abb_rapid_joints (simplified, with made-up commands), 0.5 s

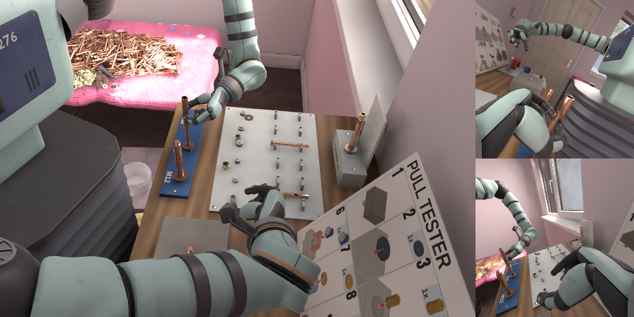R joints 94 23 -105 60 -18 69 121, 437 95 176, -78 27 -57, 33 95 0, 21, tips 13 16 104, 13 62 106, 5 37 62. L joints 65 89 -120 104 -25 82 81, 199 297 108, -77 -56 -31, -59 81 -1, 4, tips 15 -27 90, 15 -49 92, 6 -38 52. Torso joints 263. Base. Camera 576 -256 668, -27 64 -72, 90 43 4
T_ROB_R: MoveAbsJ [94.3,23.1,-105.0,60.4,-18.0,68.5,121.2], v10, fine, tool0;
T_ROB_R: g_MoveTo 21.4;
T_ROB_R: Set_thumb [13.0,15.6,104.5];
T_ROB_R: Set_index [12.8,62.4,105.6];
T_ROB_R: Set_middle [5.2,36.6,62.3];
T_ROB_L: MoveAbsJ [64.8,88.8,-119.7,104.0,-24.6,81.7,81.3], v10, fine, tool0;
T_ROB_L: g_MoveTo 3.8;
T_ROB_L: Set_thumb [14.9,-26.9,89.6];
T_ROB_L: Set_index [15.2,-48.6,92.0];
T_ROB_L: Set_middle [5.7,-37.8,52.5];
Set_torso [263.2];
Set_base [0.0,0.0,0.0];

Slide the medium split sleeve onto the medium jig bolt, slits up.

T_ROB_R: MoveAbsJ [94.3,23.1,-105.0,60.5,-18.0,68.5,121.2], v10, fine, tool0;
T_ROB_R: g_MoveTo 21.1;
T_ROB_R: Set_thumb [13.1,16.5,104.3];
T_ROB_R: Set_index [13.2,62.0,105.2];
T_ROB_R: Set_middle [5.2,36.6,62.6];
T_ROB_L: MoveAbsJ [57.9,80.3,-118.2,95.2,-21.6,81.4,75.7], v150, fine, tool0;
T_ROB_L: g_MoveTo 0.0;
T_ROB_L: Set_thumb [15.0,-30.0,88.3];
T_ROB_L: Set_index [15.9,-45.0,89.2];
T_ROB_L: Set_middle [5.7,-37.4,53.1];
Set_base [-0.1,0.0,0.0];
